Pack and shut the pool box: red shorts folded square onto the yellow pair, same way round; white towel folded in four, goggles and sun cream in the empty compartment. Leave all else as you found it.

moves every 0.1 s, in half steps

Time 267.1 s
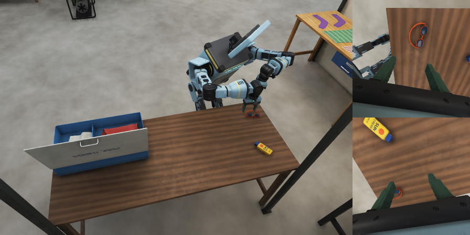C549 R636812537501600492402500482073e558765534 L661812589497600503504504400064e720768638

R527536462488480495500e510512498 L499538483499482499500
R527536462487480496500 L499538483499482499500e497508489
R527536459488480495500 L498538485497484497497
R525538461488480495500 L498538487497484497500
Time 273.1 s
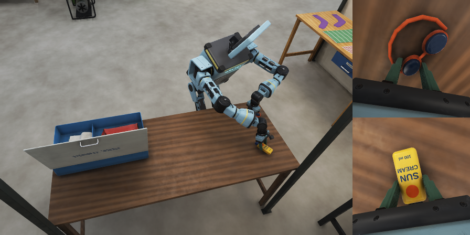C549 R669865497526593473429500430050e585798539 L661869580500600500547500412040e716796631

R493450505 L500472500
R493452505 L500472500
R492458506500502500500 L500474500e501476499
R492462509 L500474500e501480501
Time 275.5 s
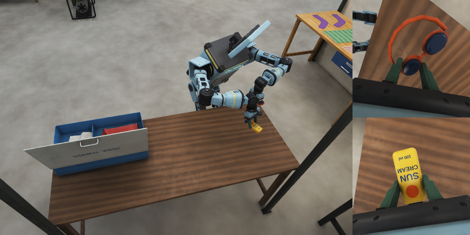C549 R642826517523592470421500439050e552773532 L659835582500600500552500414039e717778632

R461480527501502501500 L493474505500498500500
R460482529501502501500 L493474505500498500500
R459484527500504500500 L493474505501498499500
R457486529500504500500e461486504 L493474505501498499500e496478499
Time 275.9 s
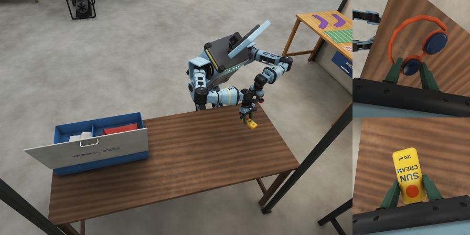C549 R633823523523593470420500441050e544772532 L657829583500600500553500415039e717775632

R456486530 L492474506500496500500
R455488532500502500500 L492476506
R453488530500504500500 L492474506
R452490532 L492472506500498500500
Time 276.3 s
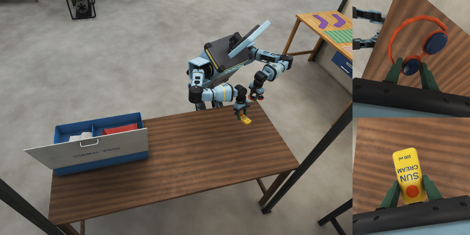C549 R623820529522592469418500442050e535770534 L655823584500600500554500416039e716771632

R450492533501504501500 L492474506
R449494535 L492476506500498500500
R450494533500502500500 L492476506500498500500
R470496521 L494486503
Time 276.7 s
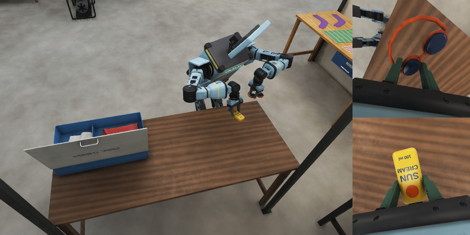C549 R612819536522592469417500444050e526770536 L654818586500600500556500417039e715768632

hold
R500502500 L501500499
hold
hold
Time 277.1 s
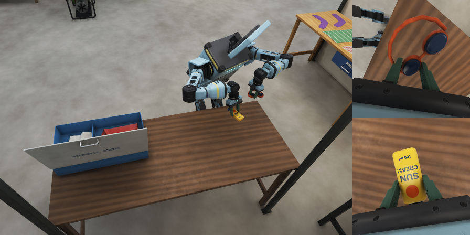C549 R612819537521593469417500444050e525770536 L654818586500600500556500417039e715768632

R500498500
B500498500
B499497499
B499496499
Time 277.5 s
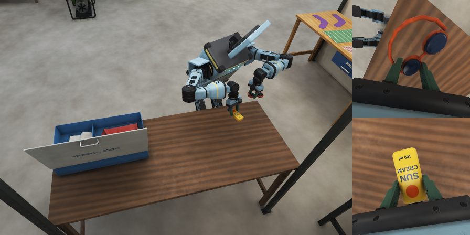C549 R611819536521593469417500444050e524770536 L653818585500600500556500417039e714767632

B499495499
B499493499
B499492499
B498491499
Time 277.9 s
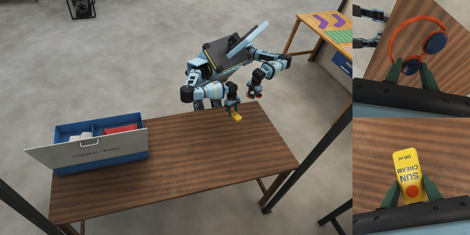C549 R608819535521593469417500444050e521770535 L650818584500600500555500417039e712767630

B498489498
B498488498
B497487498
B497486497
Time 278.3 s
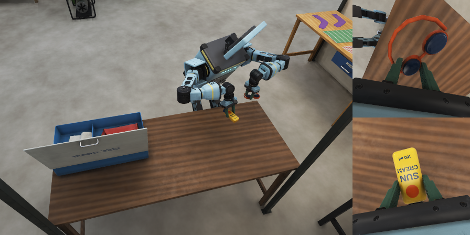C549 R602819533521593469417500445050e516770533 L644818581500600500555500416039e707767628

B497485497
B497484497
B497482497
B497481497
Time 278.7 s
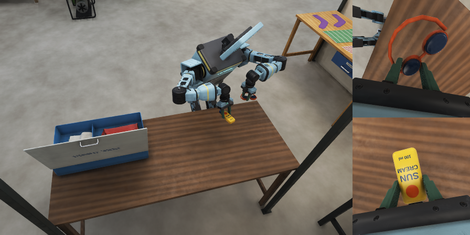C549 R594819530521593468416500445050e508770531 L637818578500600500554500416039e700768624

B496480497
B496479496
B496478496
B495478496
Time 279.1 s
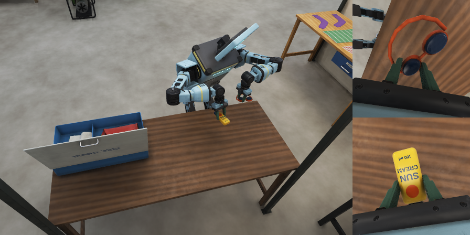C549 R584819526520593468416500446050e498770528 L627818574500600500553500415039e691767619

B495477496
B495475495
B495473495
B495473495
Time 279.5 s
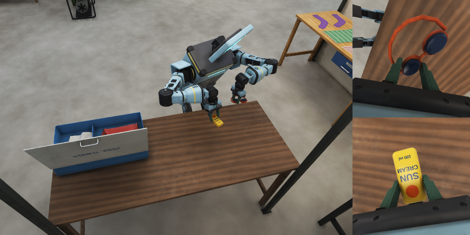C549 R572819522520593468415500448050e486770526 L615818569500600500552500415039e680767613

B495472496
L501500501 B495471495
B494471495
B494470494
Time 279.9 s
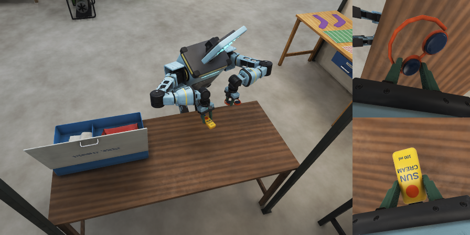C549 R558819517519593468414500449050e473770522 L602818563500600500551500414039e668768607

B494469495
B494468495
B493467494
B493466494
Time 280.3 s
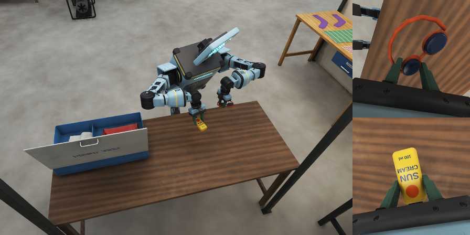C549 R542819512519593467413500450050e457770519 L588818558500600500549500413039e654768600

B493465494
B493465494
B493464493
B493464493
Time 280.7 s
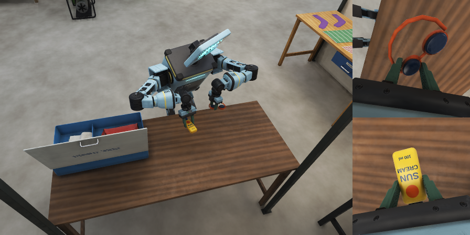C549 R525819507518593467412500452050e440770515 L571818551500600500547500412039e639768593

B493463494
B493462494
B493462493
B493462493
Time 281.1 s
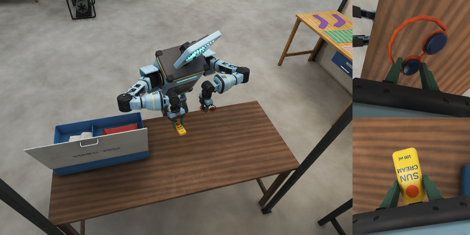C549 R506819501517593467411500454050e422770512 L553818545500600500546500411039e622768585

B492461493
B492461493
B492460493
B492460493
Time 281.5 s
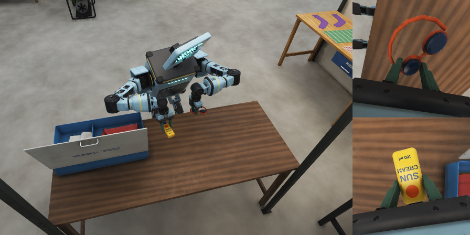C549 R487819497517593466410500456050e403770508 L535818539500600500544500410039e604768578

B492459493
B492459493
B492459493
B492459493
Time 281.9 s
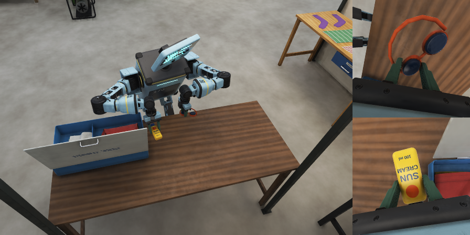C549 R467819492516593466409500458050e383770505 L515818534500600500542500409039e586768571

B492459493
B492459493
B492458492
B492458492
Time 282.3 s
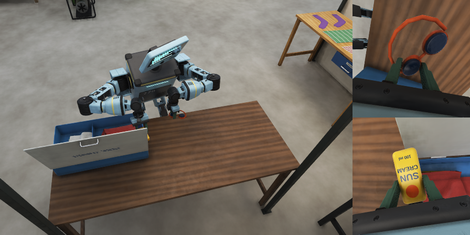C549 R446819487515593465408500460050e363770503 L496818528500600500540500408039e567768563

B492458493
B492459493
B492459493
B492459493
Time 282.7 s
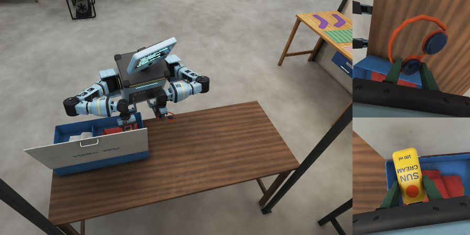C549 R425819483515593465408500462050e342770501 L476818523500600500538500407039e548768557

B492458493
B492458492
B492459492
B492460493
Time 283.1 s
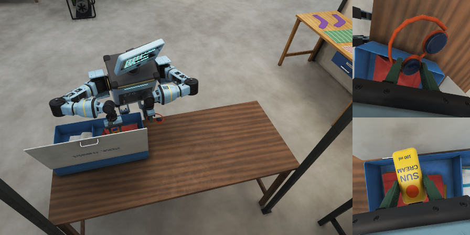C549 R404819480514593465407500464050e322770499 L456818518500600500536500407039e528768550

B492459493
B492459493
B492460493
B492461493
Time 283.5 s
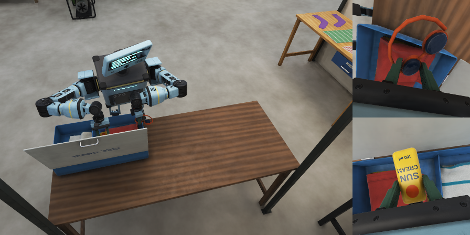C549 R384819477513593465406500466050e302770498 L436818514500600500534500406039e510768545

B493461493
B493462494
B493462494
B492463493
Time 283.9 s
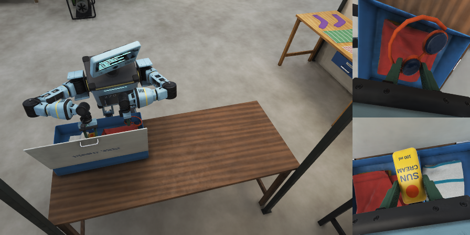C549 R365819474512593464405500468050e283770497 L418818511500600500532500405039e492768540

B492463493
B493463494
B493464494
B493465494
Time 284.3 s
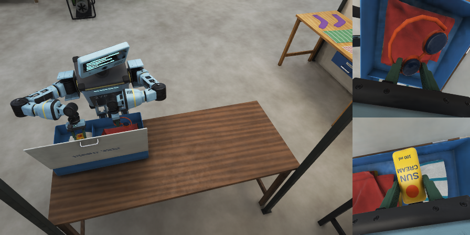C549 R346819473512593464405500469050e265770497 L400818508500600500530500405039e474768536

B493466494
B494466494
B494467494
B494467494
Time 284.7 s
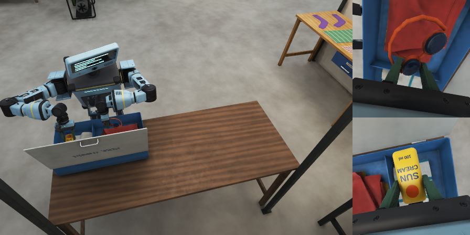C549 R330819471511593464404500471050e248770497 L384818505500600500528500404039e458768532

B494468494
B494469495
B494471495
B494471495
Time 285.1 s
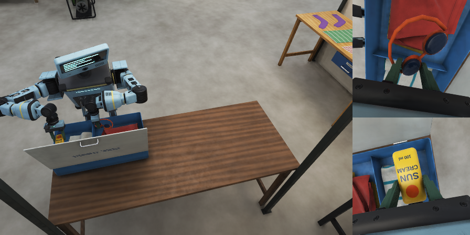C549 R314819470510593464404500473050e233770497 L369818504500600500527500404039e444768529

B495472495
B495473495
B495474495
B495475496
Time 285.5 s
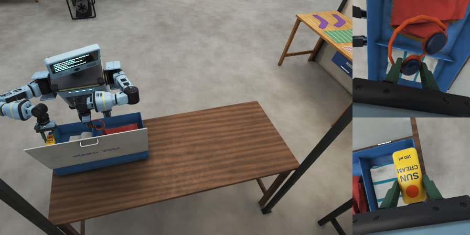C549 R300819469510593464403500474050e220770498 L356818502500600500525500403039e431768526

B495476496
B495477496
B496479496
B496479496
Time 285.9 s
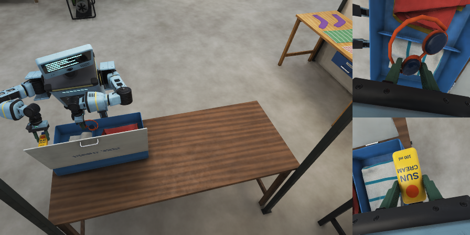C549 R289819469509593463403500475050e208770498 L345818501500600500524500403039e420768524

B496480497
B497481497
B497483497
B497484497
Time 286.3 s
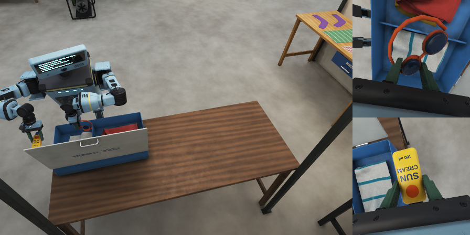C549 R280819469509593463403500476050e199770499 L336818500500600500523500403039e411768522

B497485497
B497486497
B497487498
B498488498
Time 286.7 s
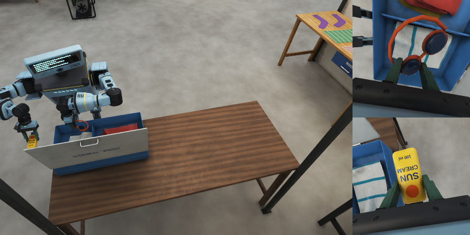C549 R273819469509593463403500477050e192770499 L329818500500600500523500403039e404768521

B498490498
B498491498
B499492499
B499493499
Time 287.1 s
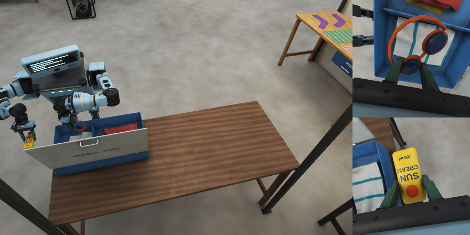C549 R268819469509593463403500477050e187770500 L325818499500600500522500402039e399768521

B499494499
B499496499
B499497500
hold
